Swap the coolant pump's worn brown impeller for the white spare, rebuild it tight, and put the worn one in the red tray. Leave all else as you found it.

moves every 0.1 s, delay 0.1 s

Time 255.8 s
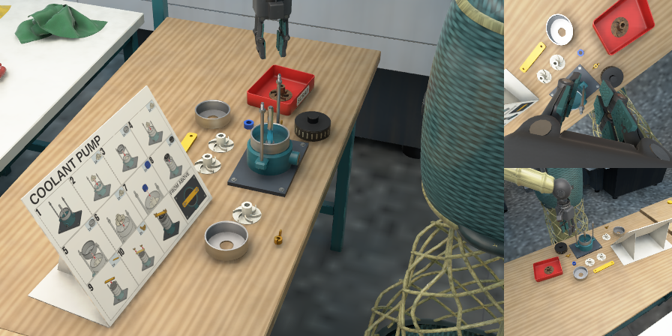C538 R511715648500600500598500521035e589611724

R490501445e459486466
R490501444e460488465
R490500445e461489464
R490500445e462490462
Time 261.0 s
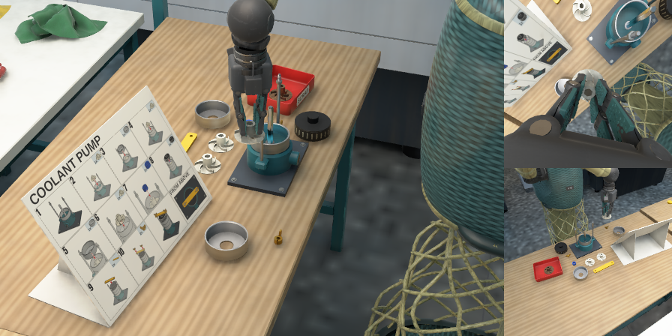C538 R501715584499600500599501516020e549600678

R513483548500498499500e534498544
R514494551501498499500e533504544
R515499553501498499500e534507544
R515501552501498499500e534508542
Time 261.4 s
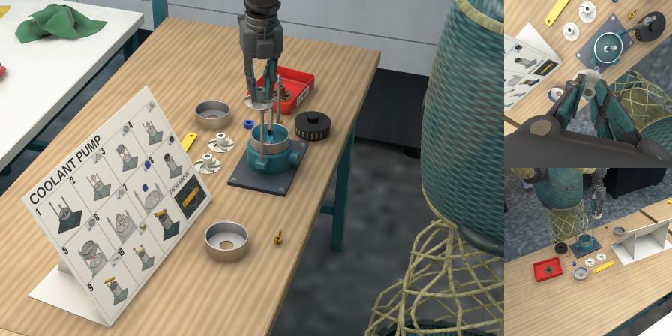C538 R507711605500600499598500519020e564601698

R513503547501498500500e531509537
R511509539
R507523524501499499500
R503535510
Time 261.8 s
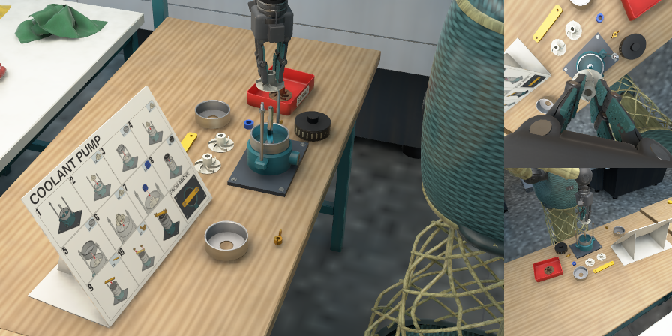C538 R512715622500600499598500522020e574605711

R500536502e484513500
R500526500
R501513500
hold
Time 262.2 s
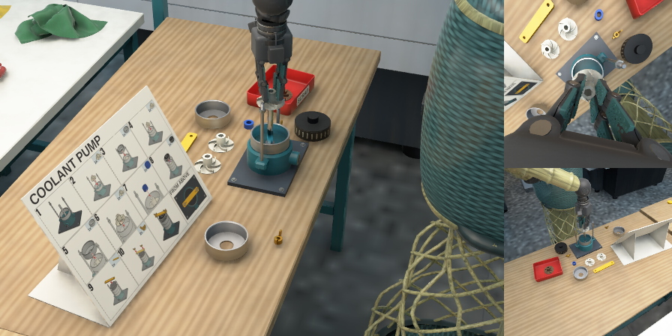C538 R512727623500600500598500522020e569609710

R500500499
hold
hold
hold
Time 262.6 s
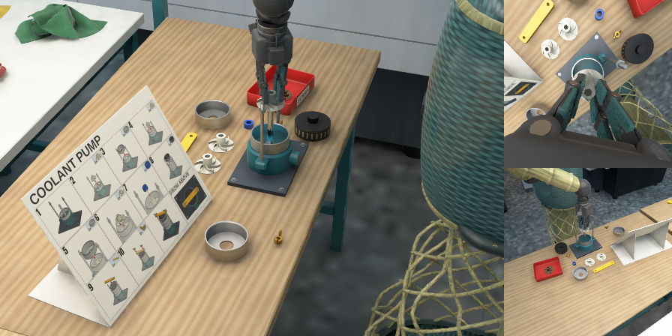C538 R512727622500600500598500522020e569609710

R500504500
R500510500500501500500
R500513499
R500515499
R500523500e489511500
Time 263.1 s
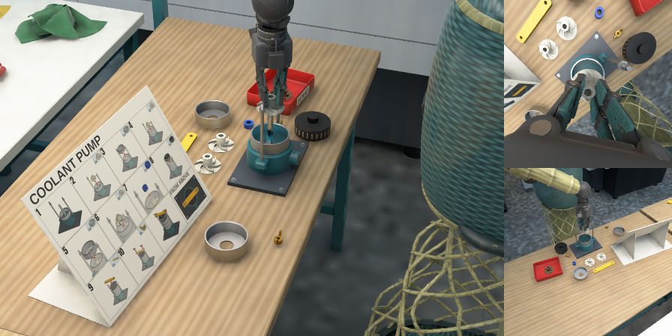C538 R512731622500600500598500521020e566611709

R500530500e486515500
R500534500e483516498
R501534500
R500529500
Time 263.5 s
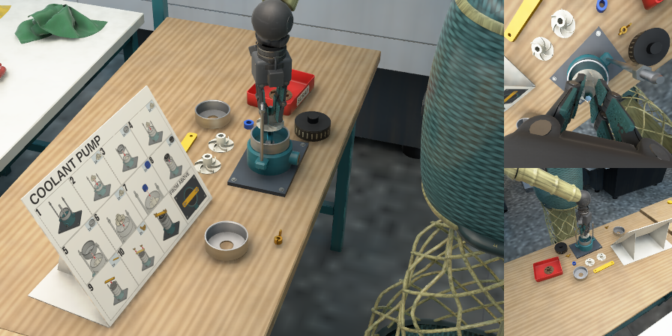C538 R512744622500600500598500521020e559617708

R500523500
R501515500
R501510500
R500505500
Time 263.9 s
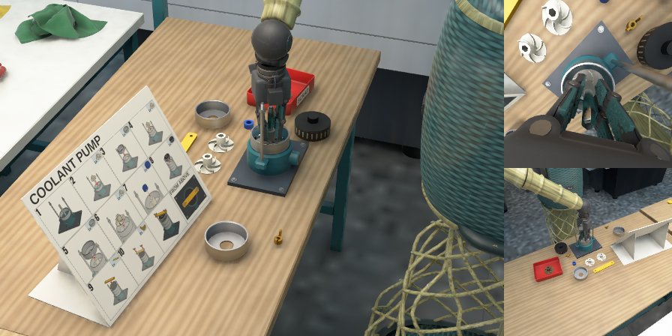C538 R512753622500600500598500521020e555621706

R500502500
hold
hold
R500502500500500500511
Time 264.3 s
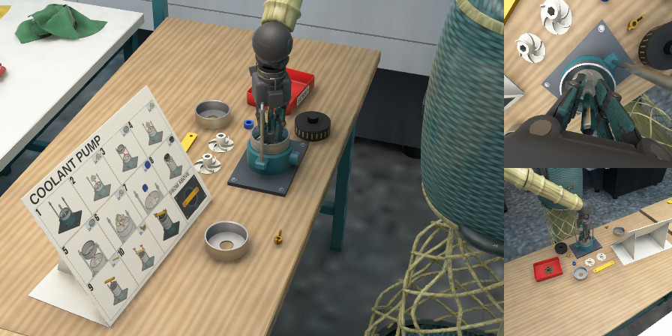C538 R512754622500600500598500521020e554620706

Re501504504
hold
R500499500
R500492500
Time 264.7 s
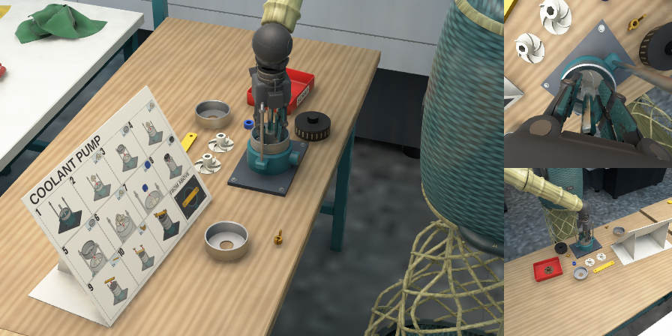C538 R512754622500600500598500521031e555622707

R500481499
R500467499e517484505
R501455500e524480507
R500448500e527477507
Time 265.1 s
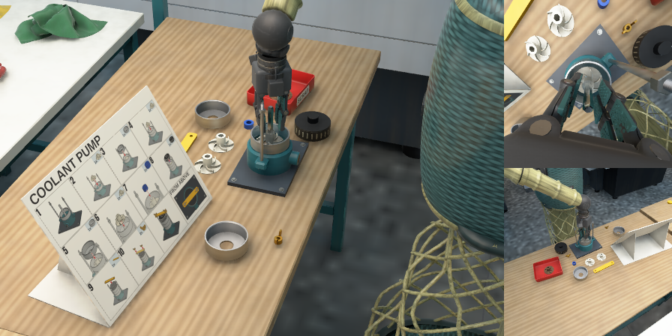C538 R512741623500600500598500521031e562615708

R500446499e527477506
R497449501e526481506
R495456505e523486506
R488469515500501499540e518495509
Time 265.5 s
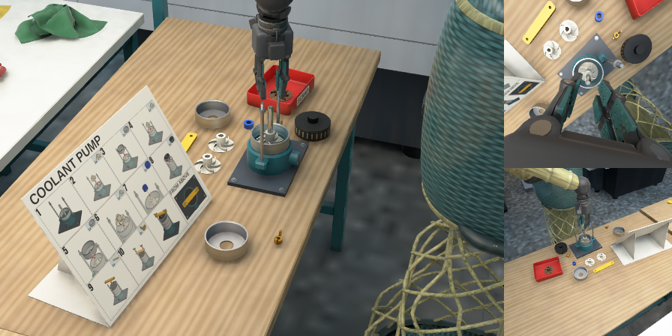C538 R511719623499600500598501521031e573607711

R479485527500501499540e513505513
R471496537500500500540e509512516
R468500542500500500540e507514516
R468503543500500500534e504515514
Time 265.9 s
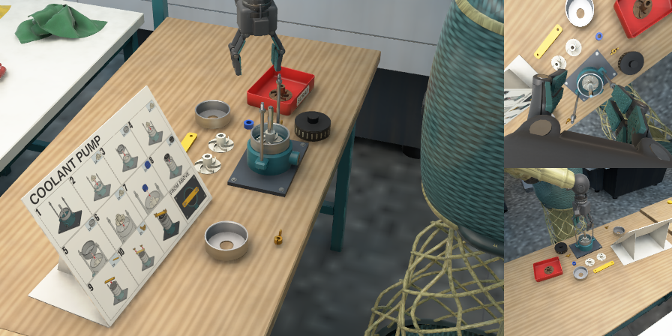C538 R500715638500600499598500520089e578611718

R469509541e500517511
R470518539e496518509
R472528537e491520507
R477537531e487522505
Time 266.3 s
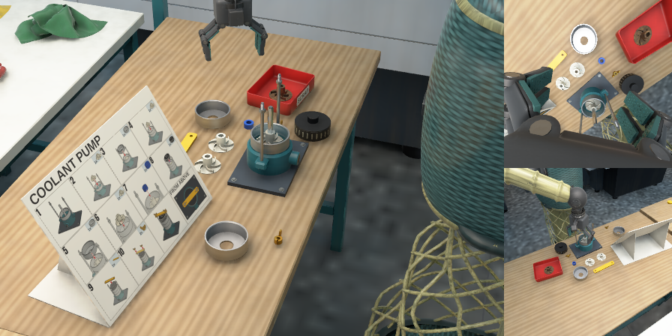C538 R487723655500600499598500520112e576619722

R482543525e485524504
R484547521e484525503
R485548519501500501500e483525502
R486549517e483526501
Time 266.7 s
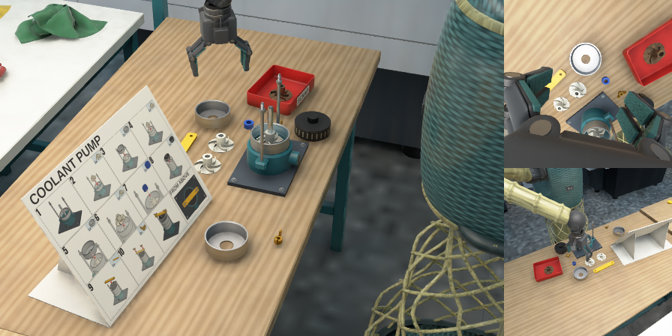C538 R480742666501600499598499520112e570630724

R487549516e483526500
R491543511e485522499
R496532506e489516499
R499519501e494510500
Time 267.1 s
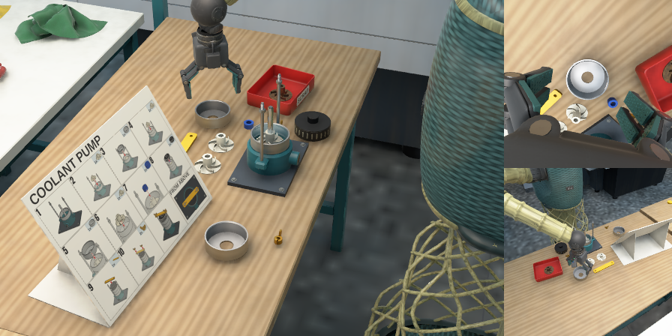C538 R476760671501600499598500520112e564639724

R500508499
hold
hold
hold
hold
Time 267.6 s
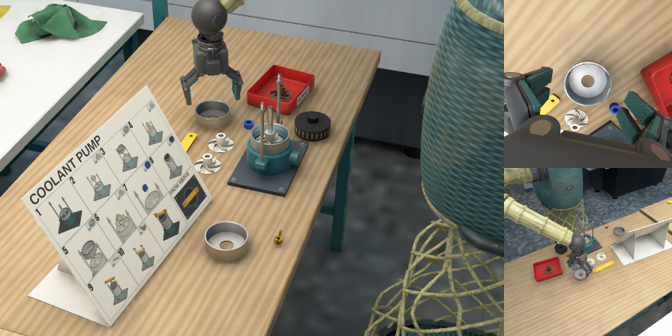C538 R475762671500600500598500520112e563640724

hold
R500499499
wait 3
R500510499
R500520499
R500525499
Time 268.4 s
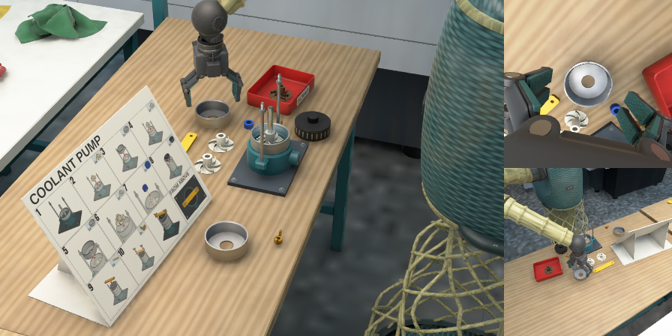C538 R475766670500600500598500520112e561642723

R500522500e492512498
R500514500e496510500
R501507500
hold
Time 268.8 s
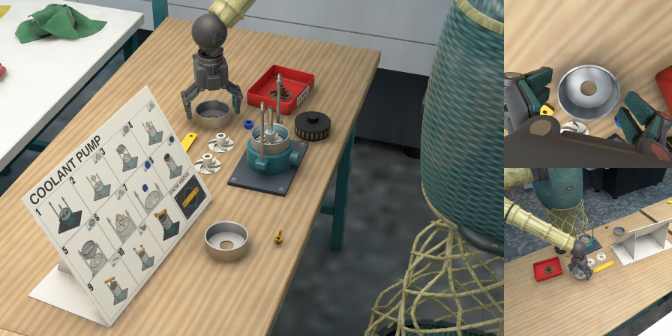C538 R475773670500600500598500520112e559646723

R500500500
R500500500500500500460
R500500499500500500460
R500500499500500500460
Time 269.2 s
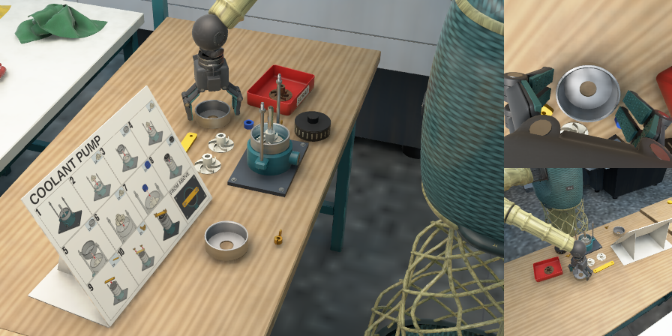C538 R476773671500600499598500520091e559646723

R500499500500500500460
R500500500501500500490
R500500500501500500490
R500500499500500500490
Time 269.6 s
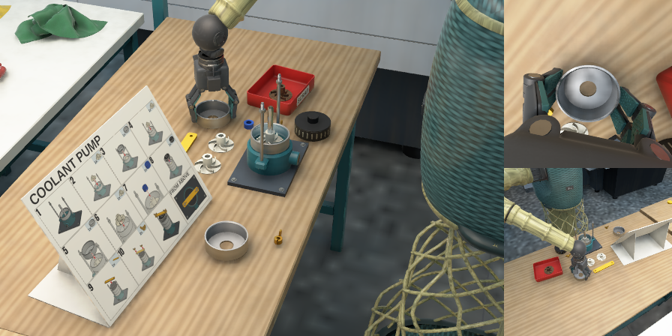C538 R476773671500600500598500520090e559646722

hold
hold
hold
hold
R500488500
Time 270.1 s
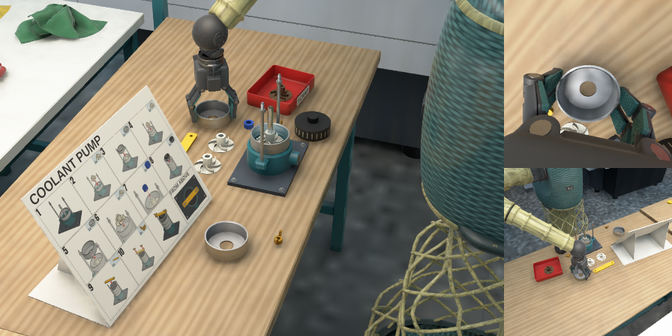C538 R476773670500600500598500520089e559646723

R500474499
R502459496e513481503
R505451493e516478503
R508449490500500499500e516474501
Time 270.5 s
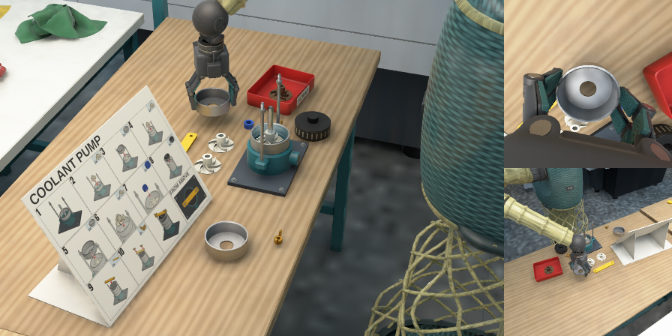C538 R477758669499600500598501520089e564638724

R510449485e515472498
R512450482e515474498
R513451481e516476498
R514451481e516475497
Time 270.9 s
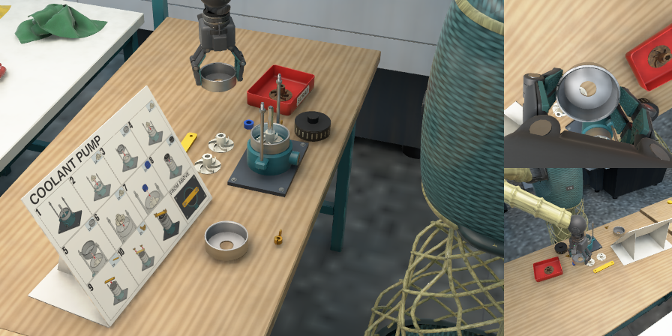C538 R482736662500600500598500520089e572626723

R515453479e515476496
R518457474e513477494
R522463469e511478493
R526473464e507480491
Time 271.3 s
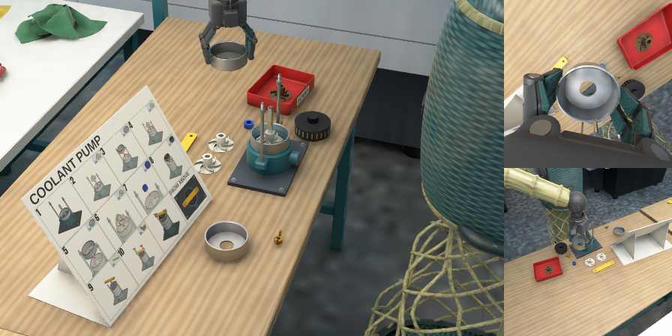C538 R490718652500600500598500520089e578616721

R529482459e502482489
R531492457e498484488
R531497457e495485486
R531500458e493486485
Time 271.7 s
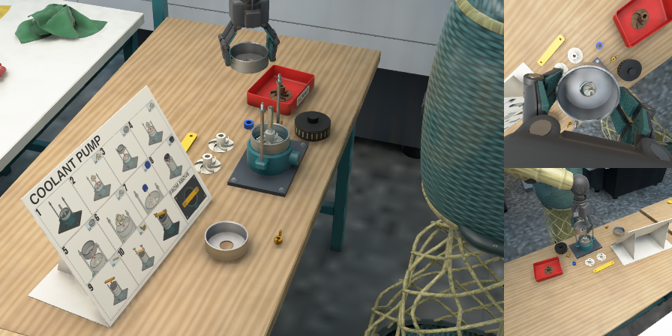C538 R503713634500600501598500520089e578608716

R528503462e491489485
R520514473
R511527485
R504541494e478514495
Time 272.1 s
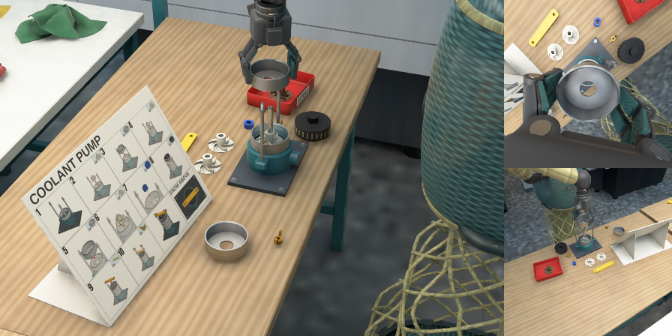C538 R512719622500600501598500520089e572606710

R501550498e475520497
R500552499e474522496
R501548500e475521495
R501537500500500501500e481516496
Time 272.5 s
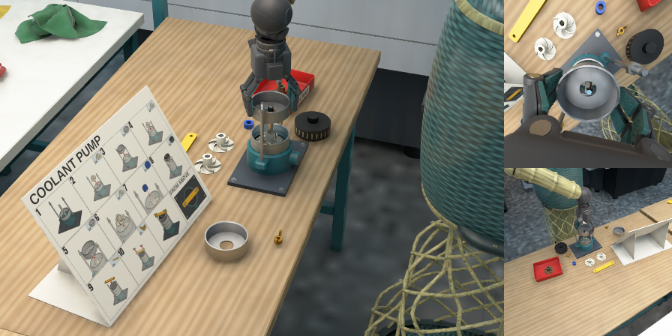C538 R512741622501600500598499520089e561615708

R501525500
R500512500
R500503499
hold
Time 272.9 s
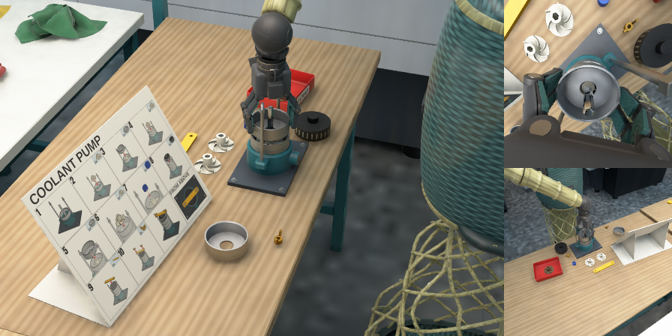C538 R512748622500600500598500520089e557618707

hold
R500503500
R500507500
R500509500
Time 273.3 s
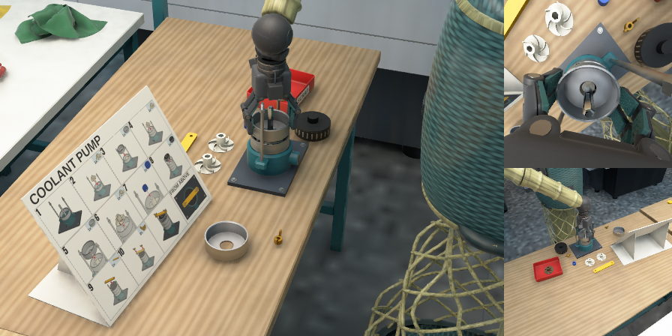C538 R512750622500600500598500520089e556618706

R500507500
R500505500
hold
hold
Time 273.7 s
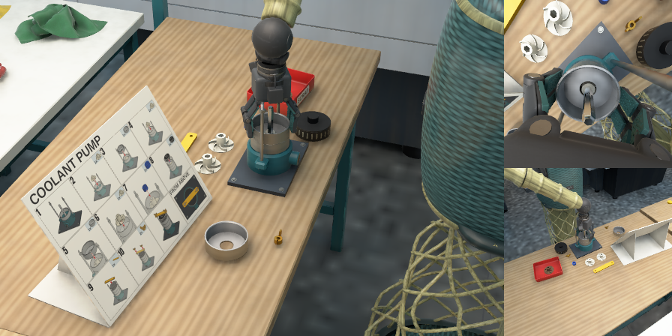C538 R512751622500600500598500520089e556619706

R500503500500500500522
hold
hold
hold
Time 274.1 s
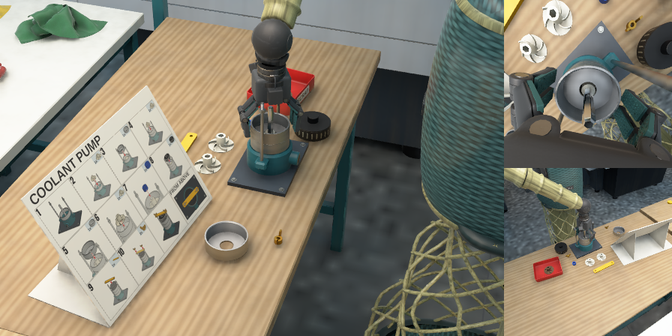C538 R512752622500600500598500520112e555619706

hold
hold
R500494499
R500483499e509493504
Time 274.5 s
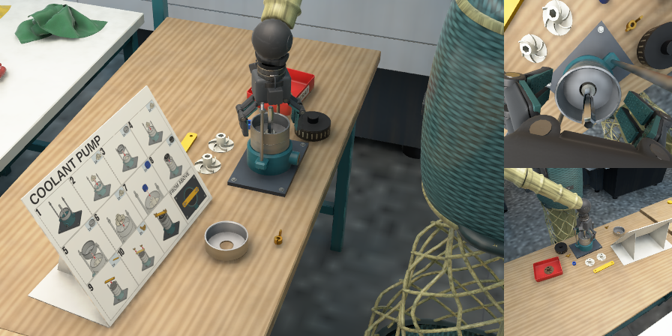C538 R512751622500600500598500520112e556619706

R500469499e517487506
R500457500e523481507
R500450500e526479507
R500448499e527479506
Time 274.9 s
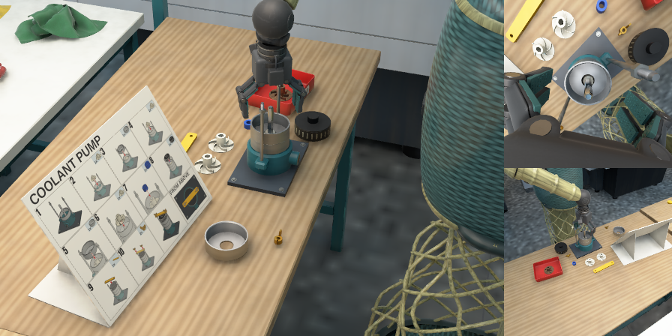C538 R512734622500600500598500520112e565611709

R498453501e524483505
R493459504e519487504
R483472510500500499460e511495505
R471487519500500499460e502505506
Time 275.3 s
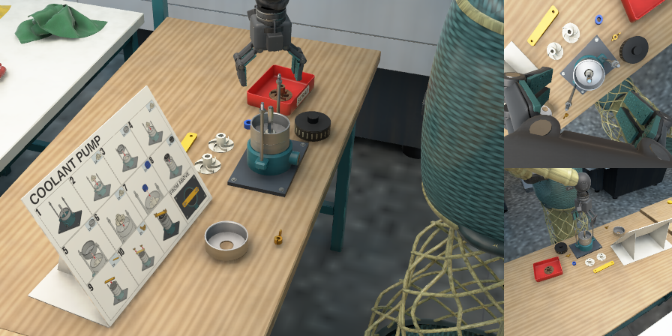C538 R509716624500600500598500521110e574606711

R462497525500499500460e496511506
R458501528500499500460e493513505
R459508527500499500466e488516503
R461519526e484519502
